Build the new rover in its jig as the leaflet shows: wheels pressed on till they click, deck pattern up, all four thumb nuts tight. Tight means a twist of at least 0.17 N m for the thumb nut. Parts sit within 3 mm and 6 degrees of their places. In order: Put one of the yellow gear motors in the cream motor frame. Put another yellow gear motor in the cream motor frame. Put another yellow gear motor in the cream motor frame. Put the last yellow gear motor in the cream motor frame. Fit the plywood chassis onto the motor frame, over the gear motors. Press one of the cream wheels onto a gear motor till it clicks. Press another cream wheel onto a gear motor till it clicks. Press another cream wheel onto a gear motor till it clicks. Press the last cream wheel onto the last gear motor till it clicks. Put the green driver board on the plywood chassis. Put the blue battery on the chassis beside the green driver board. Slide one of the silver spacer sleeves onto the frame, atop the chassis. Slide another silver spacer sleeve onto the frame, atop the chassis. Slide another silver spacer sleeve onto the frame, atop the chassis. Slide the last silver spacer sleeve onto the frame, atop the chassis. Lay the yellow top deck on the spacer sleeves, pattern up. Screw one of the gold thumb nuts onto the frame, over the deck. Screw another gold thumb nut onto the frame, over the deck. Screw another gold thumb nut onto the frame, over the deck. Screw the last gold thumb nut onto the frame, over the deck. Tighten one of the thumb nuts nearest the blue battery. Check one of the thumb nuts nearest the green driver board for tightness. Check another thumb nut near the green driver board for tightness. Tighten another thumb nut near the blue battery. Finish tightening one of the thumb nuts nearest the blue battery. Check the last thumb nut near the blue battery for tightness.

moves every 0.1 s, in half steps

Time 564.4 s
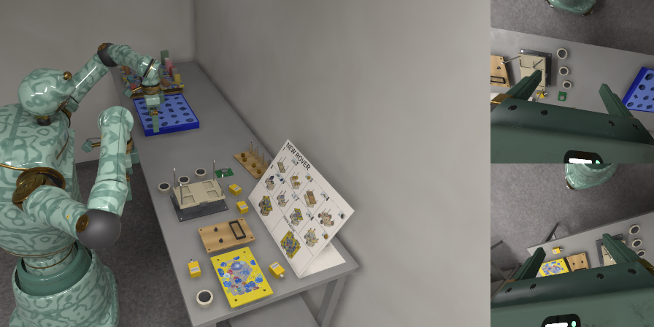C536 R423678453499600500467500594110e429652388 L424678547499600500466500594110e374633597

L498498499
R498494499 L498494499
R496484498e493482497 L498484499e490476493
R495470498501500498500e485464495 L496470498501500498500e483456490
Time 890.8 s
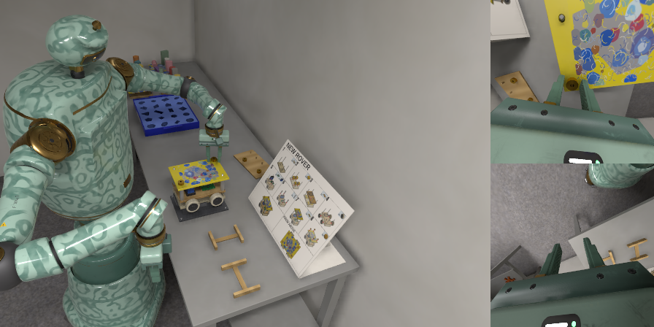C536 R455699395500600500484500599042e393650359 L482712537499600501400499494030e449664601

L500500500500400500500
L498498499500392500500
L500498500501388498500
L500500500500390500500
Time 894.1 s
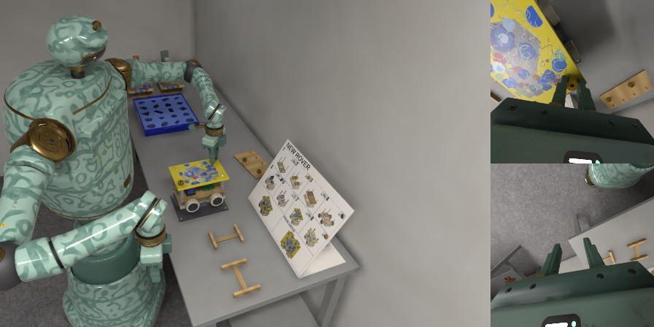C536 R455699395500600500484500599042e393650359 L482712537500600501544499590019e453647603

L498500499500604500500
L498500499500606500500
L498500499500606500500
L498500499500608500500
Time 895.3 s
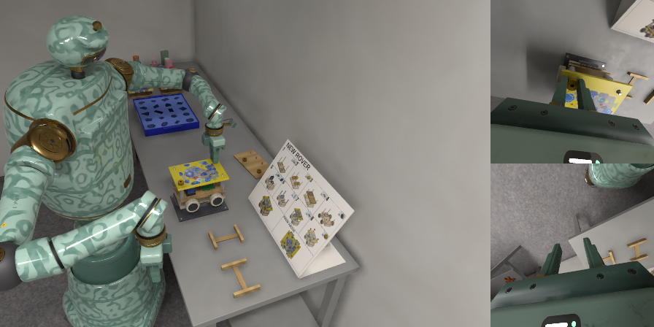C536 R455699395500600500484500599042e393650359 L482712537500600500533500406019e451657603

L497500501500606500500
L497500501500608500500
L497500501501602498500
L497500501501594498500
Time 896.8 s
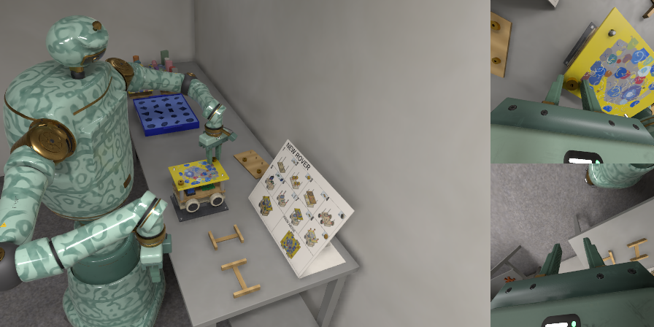C536 R455699395500600500484500599042e393650359 L482712537500600500432500427033e450661602

hold
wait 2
L500488500
L501474503500498500500
L505464509500492500500
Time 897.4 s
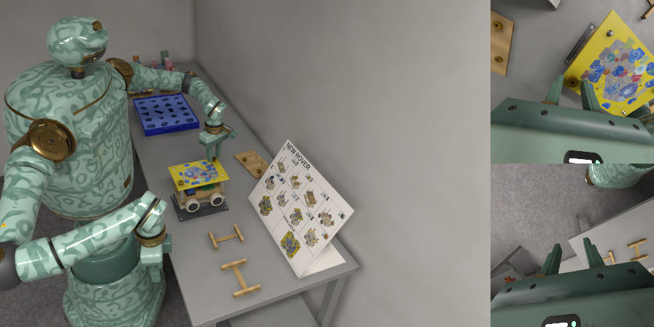C536 R455699395500600500484500599042e393650359 L482709537500600500432500426033e450659602

L512462521500482500500
L523474541500466500500
L534494560500450500500
L544518577500436500500
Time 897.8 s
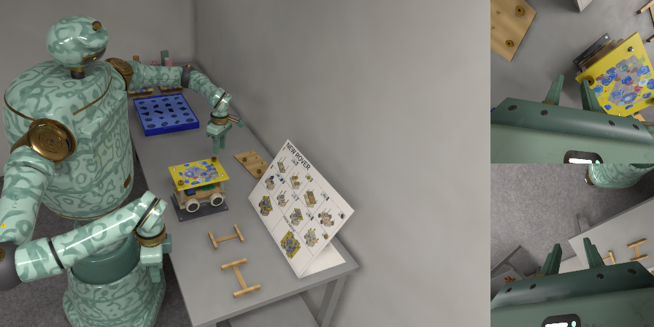C536 R455699395500600500484500599042e393650359 L488705547500600500457500410033e448655607

L552538589500424500505
L554546595500420500500
L554548595500422500500
L555548596500420500500
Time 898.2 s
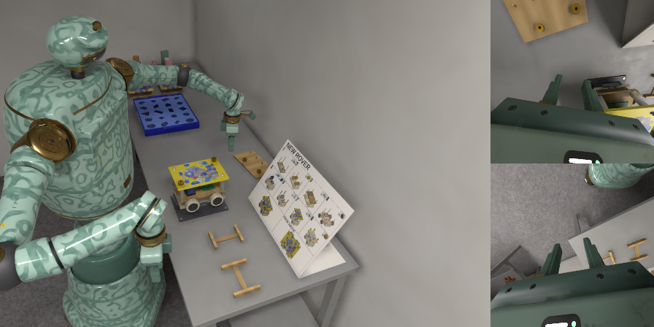C536 R455699395500600500484500599042e393650359 L499715567499600500514500401038e443655612

L555548596501420498500
L553550592501424498500
L551554587501426498500
L541562569501440498500
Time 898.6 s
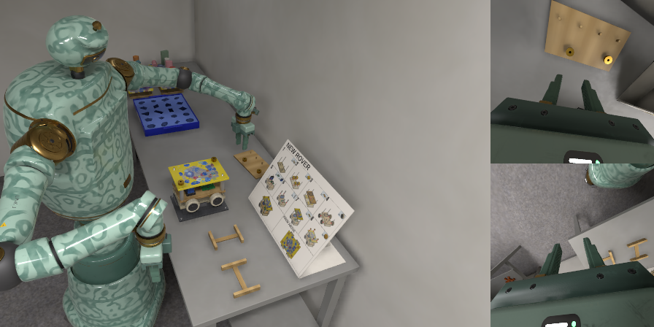C536 R455699395500600500484500599042e393650359 L510726586499600500564500423038e442658611

L530566551501456498500
L517562530501474498500
L508554512501488498500
L503538503
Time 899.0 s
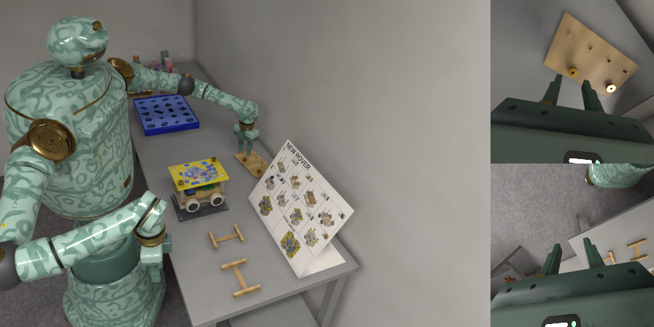C536 R455699395500600500484500599042e393650359 L513739592499600500576500435038e445664606

L500520500
hold
hold
hold
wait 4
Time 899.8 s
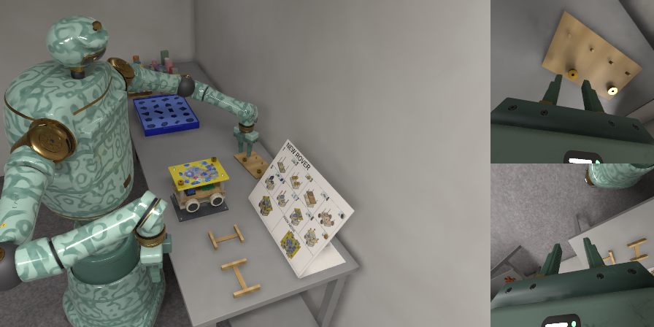C536 R455699395500600500484500599042e393650359 L513740592500600500576500435038e445665605

L500504500
L500510500
L500520500
L502528501
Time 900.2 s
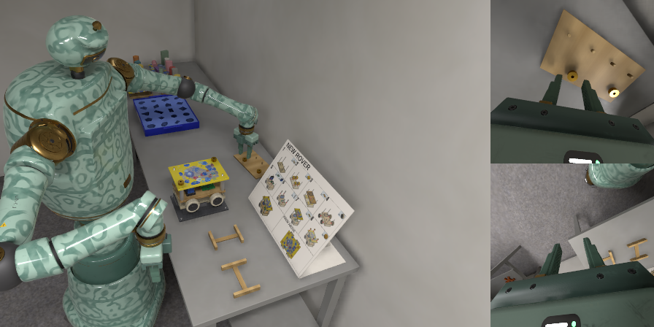C536 R455699395500600500484500599042e393650359 L513742592500600500576500435038e445666604

L500532500
L500530500
L500522500
L500514500
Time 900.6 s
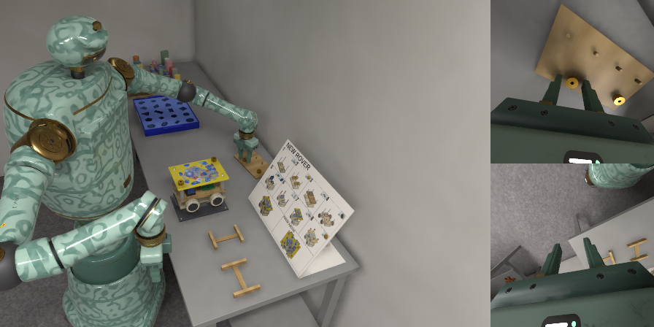C536 R455699395500600500484500599042e393650359 L513749592500600500576500435038e446669601

hold
hold
L500500500500500500471
hold
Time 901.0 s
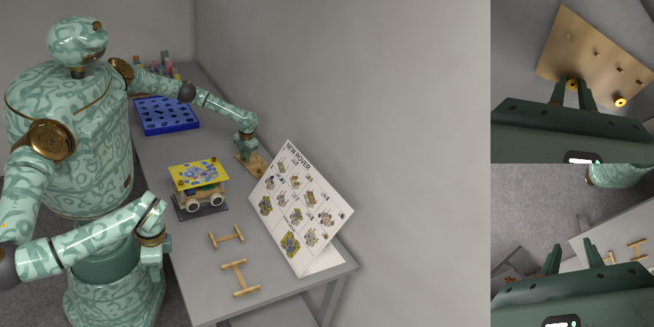C536 R455699395500600500484500599042e393650359 L513750592500600500576500435021e446669601

hold
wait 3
L500490500
L500484500
L497478501
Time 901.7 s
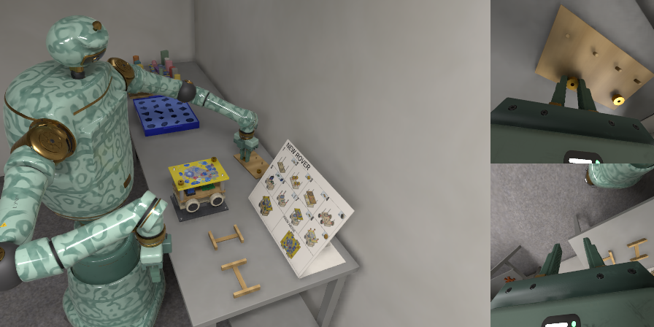C536 R455699395500600500484500599042e393650359 L513748592500600500576500435020e446668601

L497476501
L500478500
L500482500
L500488500
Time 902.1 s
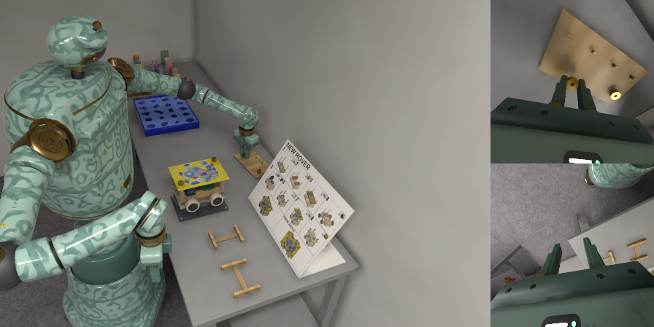C536 R455699395500600500484500599042e393650359 L513744592500600500576500435020e445667603

hold
hold
hold
B497502500
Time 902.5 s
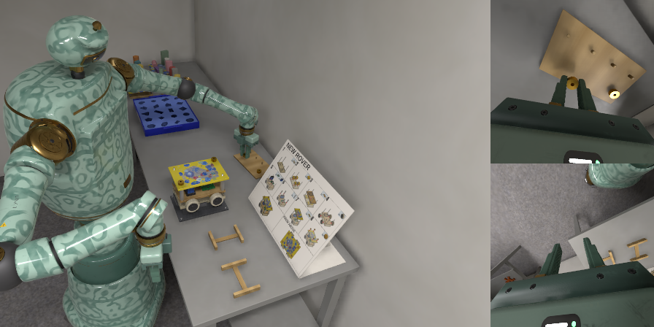C536 R455699395500600500484500599042e393650359 L513743592500600500576500435020e445666604

B487506499
L497498501 B475512498
B464517497
B458520497
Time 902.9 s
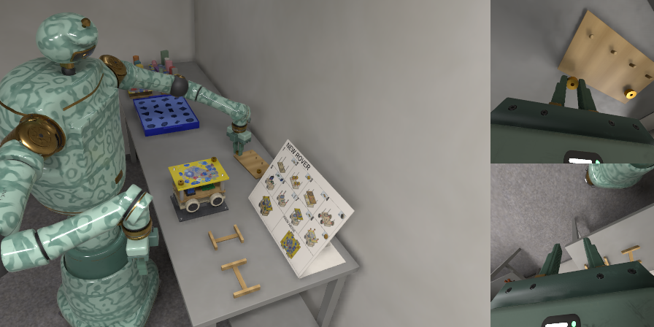C536 R445699400500600500484500599042e383650364 L505743597500600500576500434020e437666609

B456521497
B460519497
B468515498
B479509499
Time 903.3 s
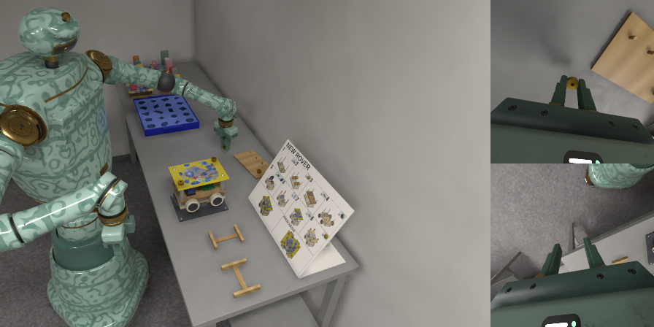C536 R427698410500600500485500599042e367650374 L489743606500600500575500434020e422666618

hold
hold
hold
hold
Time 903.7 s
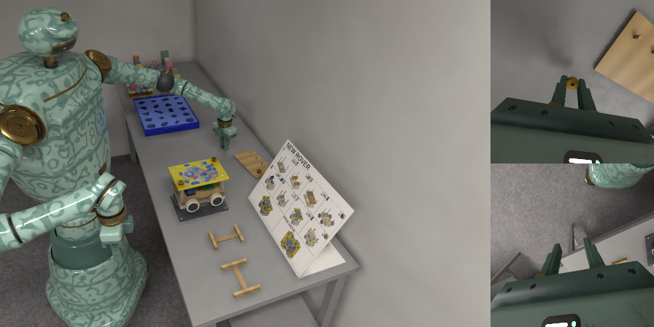C536 R427699410500600500485500599042e364650375 L488743606499600500575501434020e420666619

hold
hold
hold
hold
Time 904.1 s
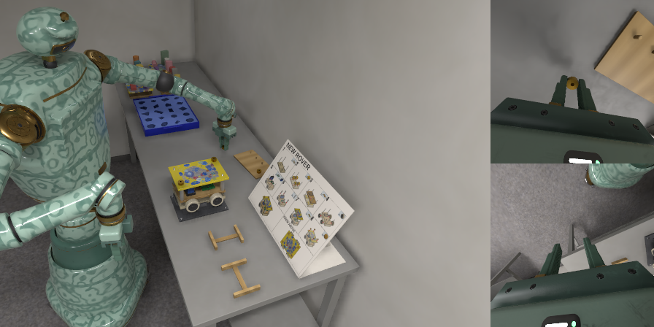C536 R427699410500600500485500599042e364650375 L488743606500600500575500434020e420666619

hold
L493494490500504500500
L487488476500512500500
L475476458500522500500
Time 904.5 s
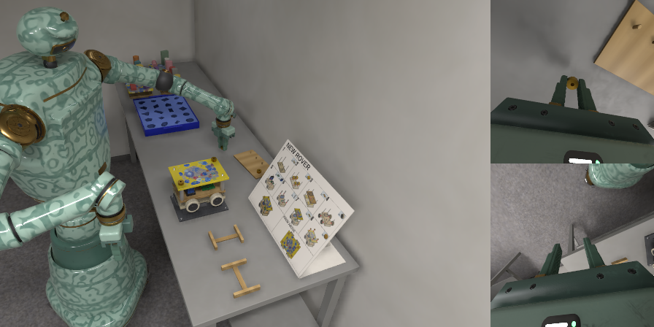C536 R427699410500600500485500599042e364650375 L486742603500600500571500429020e419666620

L464466440500532500500
L453456419500542500500
L447452408499546502500
L444448400499550502500
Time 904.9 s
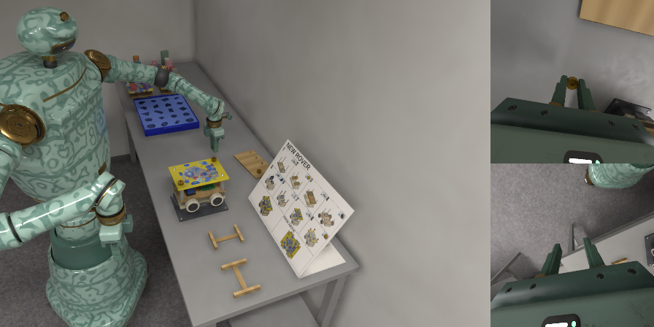C536 R427699410500600500485500599042e364650375 L477732586501600500546500411020e417664624

L444448402499550502500
L444448402499550502500
L444450402499550502500
L444448400499550502500
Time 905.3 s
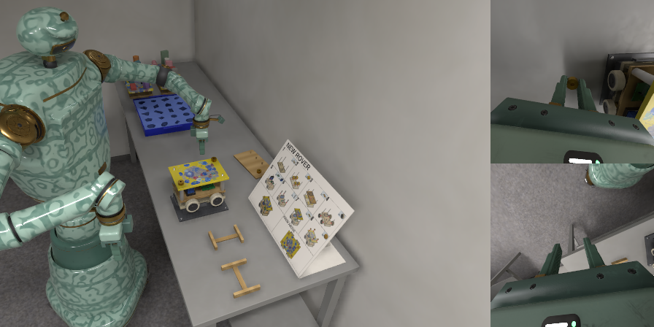C536 R427699410500600500485500599042e364650375 L465721565501600500511500401020e419662622

L444448400501550503500
L445448403501550503500
L443448399500552500500
L444448400500550500500
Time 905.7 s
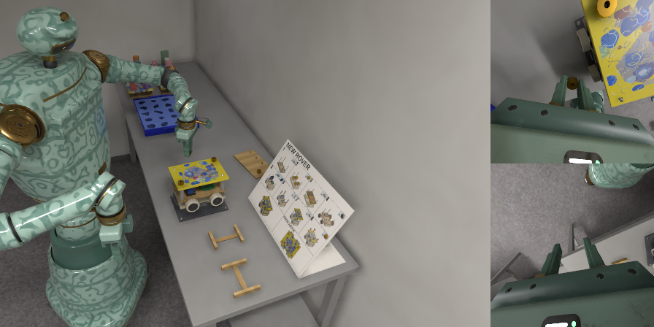C536 R427699410500600500485500599042e365650375 L455712547501600500479500402020e428660613

L445450403499550502500
L448460411499546502500
L455476425500538500500
L468494446500528500500
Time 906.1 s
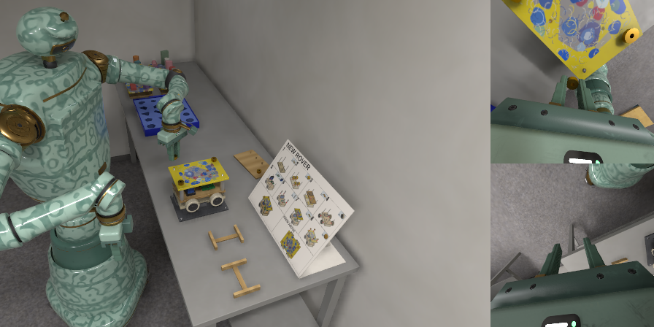C536 R427699410500600500485500599042e365650375 L444704526500600501446501416020e437656599

L481506465499518502500
L492510483499508502500
L495510496
L497506501
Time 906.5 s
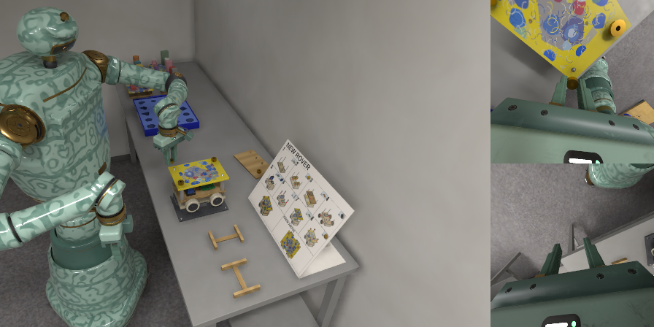C536 R427699410500600500485500599042e364650375 L442706523499600500441500419020e438658594

hold
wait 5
L503502497
L507504494
L510508492
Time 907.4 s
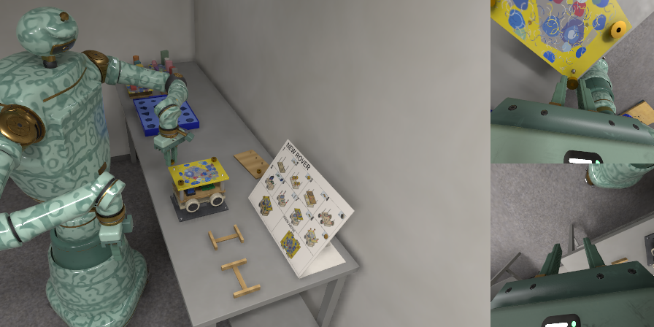C536 R427699410500600500485500599042e364650375 L443707522499600500441500419020e438659594

L510510492
L508512493
L504512495
L501512498
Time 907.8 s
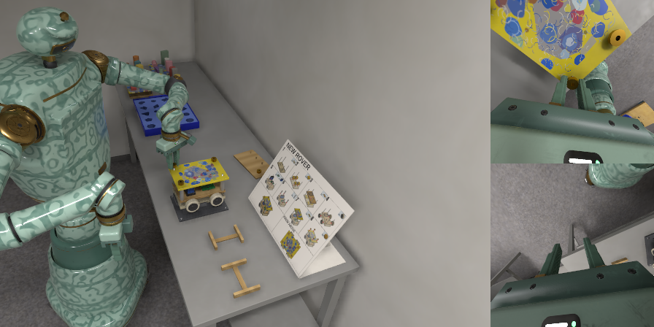C536 R427699410500600500485500599042e364650375 L445709521499600500441500419020e438661592

L500510500
L500508500
hold
hold
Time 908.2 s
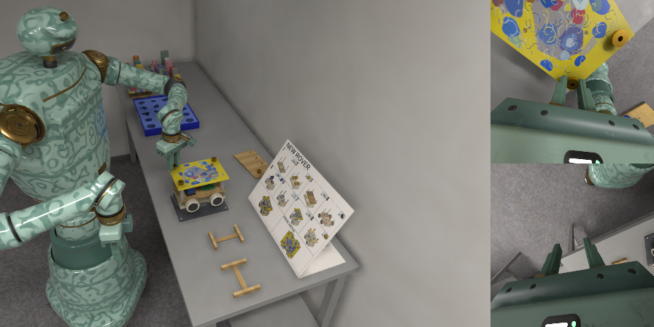C536 R427699410500600500485500599042e364650375 L445710521500600500441500419020e437662592

hold
hold
L500502500500506500500
L500502500500536500500
L500502500500570500500
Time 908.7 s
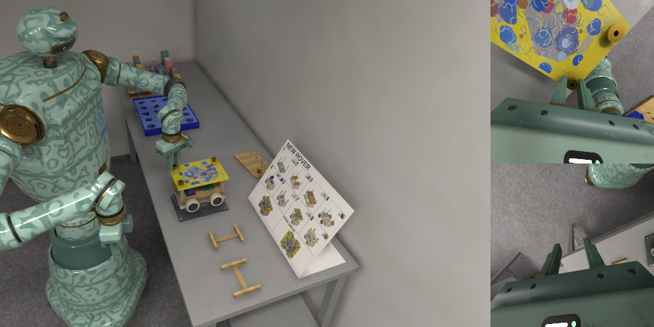C536 R427699410500600500485500599042e364650375 L445710521500600501428500430020e437662592

L500502500500592500500
L500502500498602499500e487532494
L498502499498606499500
L498502499500608500500
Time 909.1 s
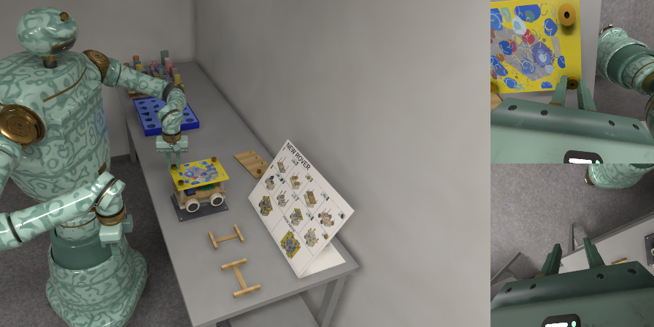C536 R427699410500600500485500599042e364650375 L445710521500600500400500498020e435667591

L498502499500600500500
L498502499500586500500e487528494
L497502501500552500500
L497502501498520499500
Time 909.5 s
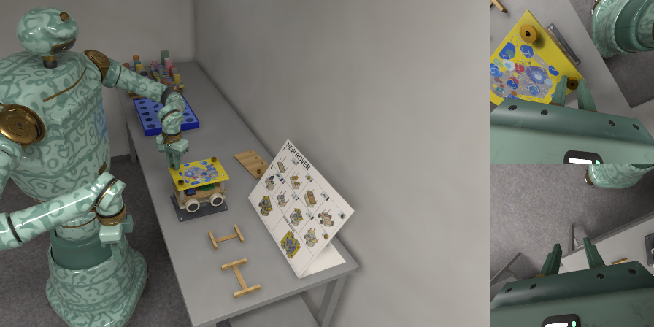C536 R427699410500600500485500599042e364650375 L445710521500600500411500546020e433672590

hold
hold
L500498500
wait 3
L499500502500500500510
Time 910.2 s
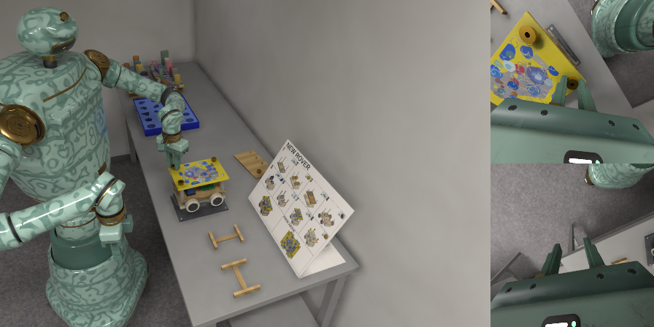C536 R427699410500600500485500599042e364650375 L445710521500600500411500546023e433672590

hold
L498500499500498500500
L498500499500472500500
L498500499500436500500
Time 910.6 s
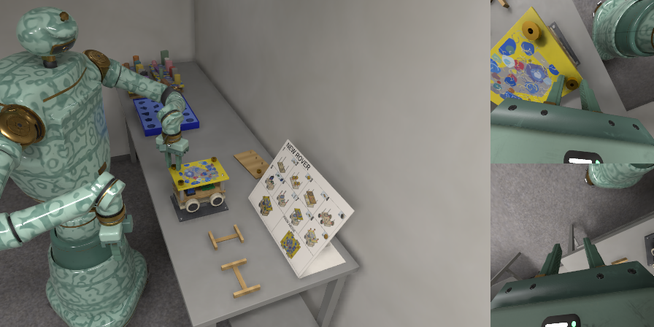C536 R427699410500600500485500599042e364650375 L445711521500600500408500539030e433672590

L497500501500410500500
L499500502500398500500
L500500500500392500500e509476504
L500498500500390500500
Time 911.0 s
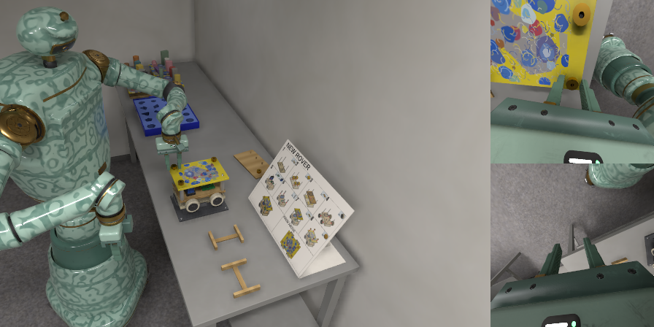C536 R427699410500600500485500599042e364650375 L445711521500600500405500469030e436666592

L498498499500390500500
L500498500500390500500
L500500500499390502500e507480503
L499500502499390502500
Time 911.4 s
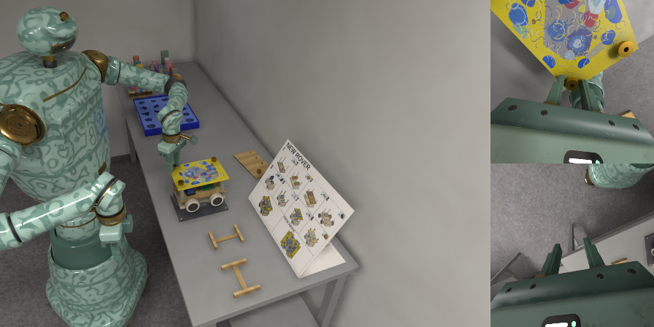C536 R427699410500600500485500599042e364650375 L445711521500600500466500406030e438661592

L497500501500390500500
L498498499500390500500
L498498499500390500500e506480501
L500498500500392500500
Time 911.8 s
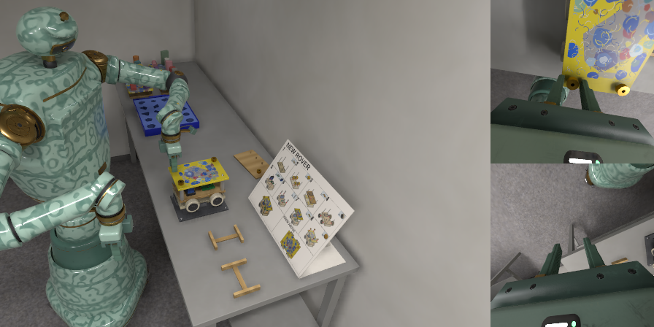C536 R427699410500600500485500599042e364650375 L445711521500600500536500407030e439656593

L499498502500390500500
L499500502499390502500
L500500500499390502500
L500498500502392501500
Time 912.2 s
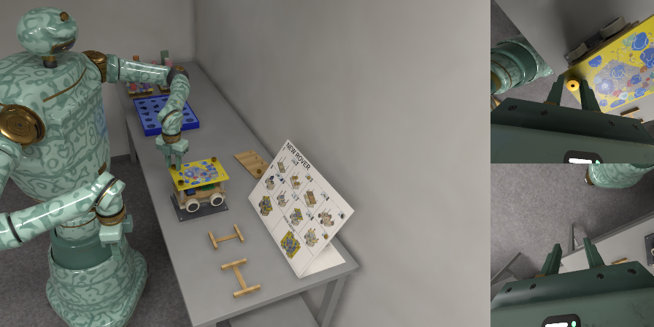C536 R427699410500600500485500599042e364650375 L445711521500600500596500471030e440650593

L498498499502392501500e505480494
L498498499500392500500
L499500502500390500500
L500500500500390500500
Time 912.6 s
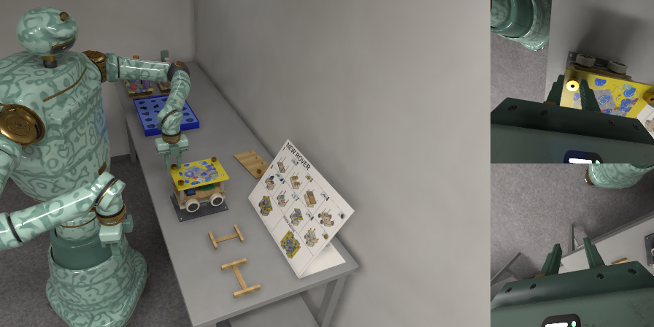C536 R427699410500600500485500599042e364650375 L445711521500600501587500549030e441645592

L500498500500390500500
L498498499500392500500
L498498499500390500500
L500500500498390499500e502484496
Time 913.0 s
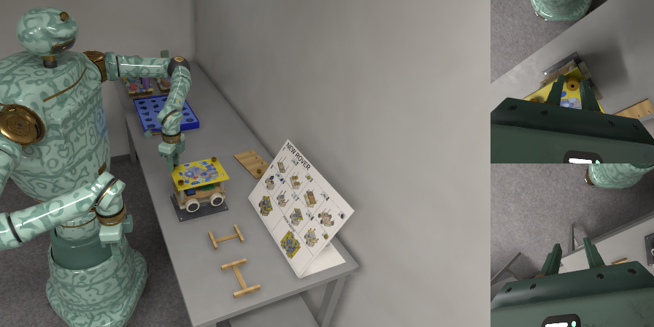C536 R427699410500600500485500599042e364650375 L445711521500600501524499597030e442640591

L499500502498398499500
L499500502499410502500
L498498499499442502500
L498498499500476500500
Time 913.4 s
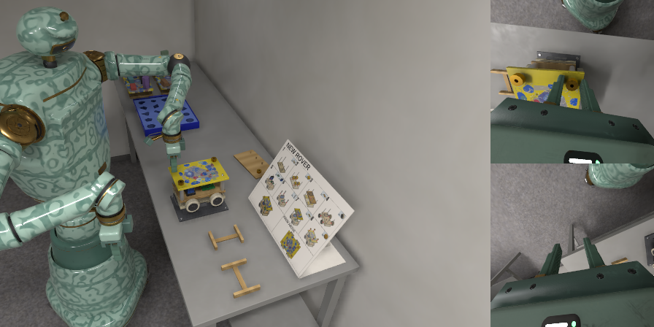C536 R427699410500600500485500599042e364650375 L445711521499600500472500596030e443636591

hold
L499498502500500500482
hold
L500500500
hold
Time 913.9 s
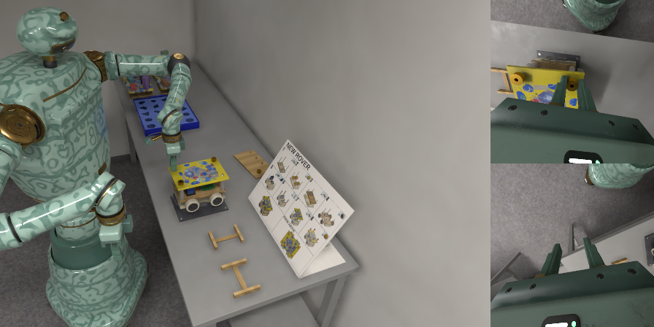C536 R427699410500600500485500599042e364650375 L445711521500600500470499595020e443636591

L500500500500504500500
L500500500500530500500
L500500500500564500500
L500500500500590500500
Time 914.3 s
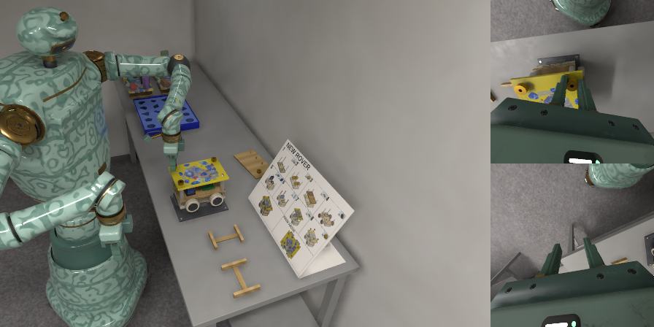C536 R427699410500600500485500599042e364650375 L445711521499600501501499600020e442638591

L500500500500602500500
L500500500500608500500
L501500498498610499500e496530505
L501500498498612499500
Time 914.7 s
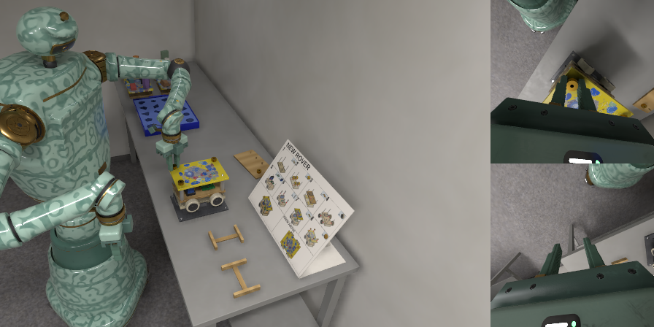C536 R427699410500600500485500599042e364650375 L445711521499600501565500576020e442642592

L501500498500610500500
L499500497500610500500
L498500499498608499500
L498500499498610499500e494530504
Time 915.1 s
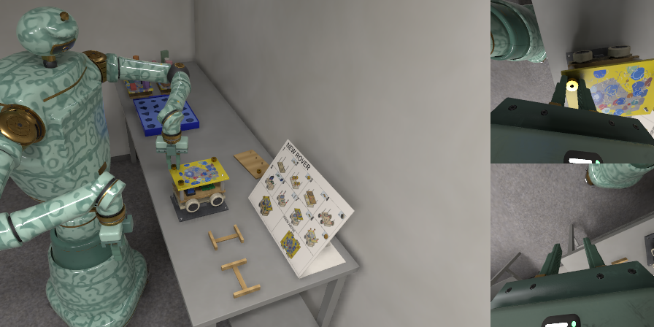C536 R427699410500600500485500599042e364650375 L445711521500600501600500506020e441647593

L498500499500610500500
L496500498500610500500
L496500498500612500500
L496500498500610500500
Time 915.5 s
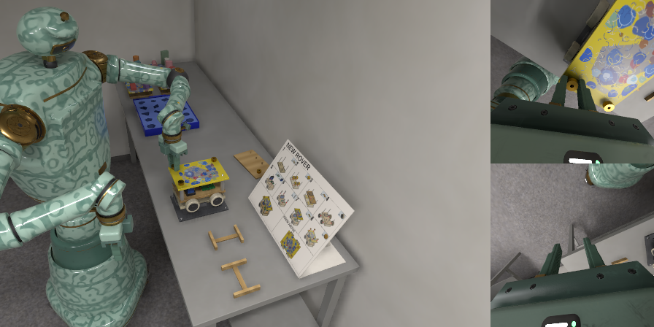C536 R427699410500600500485500599042e364650375 L446711521500600501573501432020e440652593

L496500500500610500500e491530500
L496500500500610500500
L496500500500608500500
L496500500500608500500
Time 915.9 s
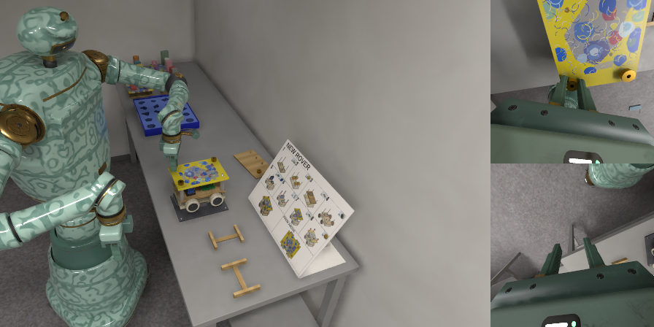C536 R427699410500600500485500599042e364650375 L446711521500600501491501400020e438658592

L495500502500610500500
L495500502499610502500e490530498
L496500500499610502500
L496500500500608500500
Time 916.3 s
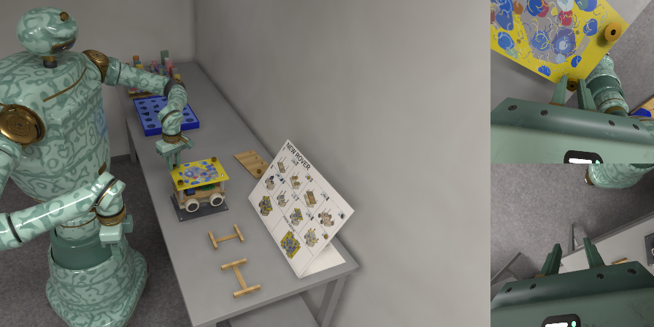C536 R427699410500600500485500599042e364650375 L445711521500600500422500438020e437663592

L497500501500608500490
L497500501500610500500e489530495
L497500501500610500500
L498500499500602500500
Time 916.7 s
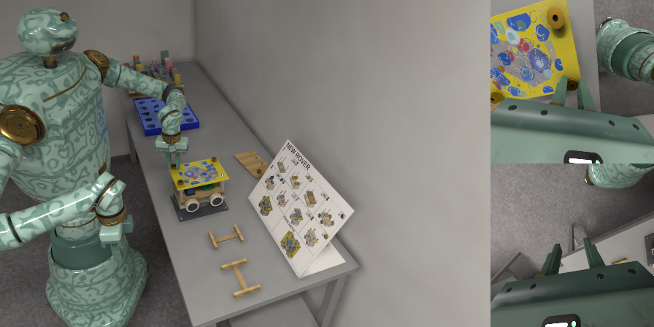C536 R427699410500600500485500599042e364650375 L445711521500600500401500513020e435669591

L500500500500592500500
L500500500500558500500
L500500500500524500500
hold
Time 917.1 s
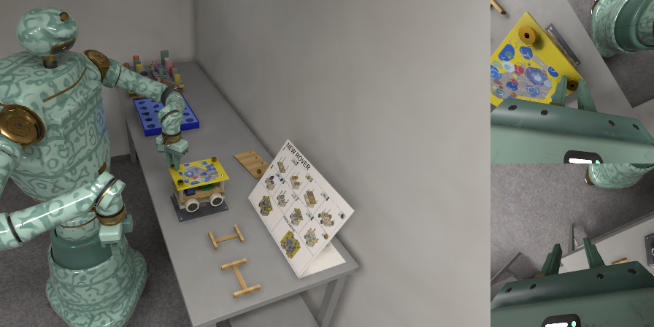C536 R427699410500600500485500599042e364650375 L445711521500600500412500547020e433671590

hold
L500500500500500500511
hold
hold
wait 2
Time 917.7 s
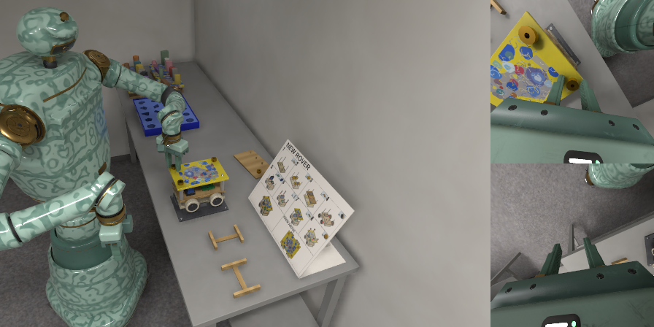C536 R427699410500600500485500599042e364650375 L445711521500600500412500547031e433671590

hold
L497500501500498500500
L497500501500472500500
L500498500500436500500e503490503
L500498500500410500500
